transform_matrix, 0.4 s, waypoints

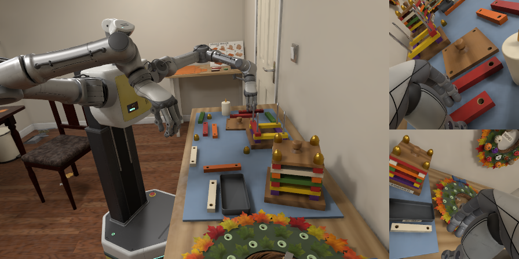R 544 -342 261, 0 0 -100, 98 -18 0, 30, tips 15 27 134, 25 73 135, 7 74 135, -11 74 132. L 543 453 43, 0 0 -100, -44 90 0, 32, tips 15 -27 134, 25 -75 136, 7 -75 135, -12 -75 131. Base. Camera 954 -881 558, -46 78 -42, 88 47 -8
right matrix: 0.176 0.984 0.004 0.544 0.984 -0.176 -0.003 -0.342 -0.002 0.004 -1.000 0.261; gripper: 0.030; thumb: 0.015 0.027 0.134; index: 0.025 0.073 0.135; middle: 0.007 0.074 0.135; ring: -0.011 0.074 0.132
left matrix: -0.898 -0.439 0.001 0.543 -0.439 0.898 0.000 0.453 -0.001 0.000 -1.000 0.043; gripper: 0.032; thumb: 0.015 -0.027 0.134; index: 0.025 -0.075 0.136; middle: 0.007 -0.075 0.135; ring: -0.012 -0.075 0.131
base: 0.000 0.000 0.000

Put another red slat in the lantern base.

right gripper: 0.029; middle: 0.007 0.073 0.135
left matrix: -0.897 -0.441 0.004 0.544 -0.441 0.897 0.004 0.452 -0.005 0.002 -1.000 0.026; gripper: 0.018; thumb: 0.016 -0.032 0.134; index: 0.025 -0.065 0.135; middle: 0.007 -0.067 0.135; ring: -0.012 -0.067 0.131
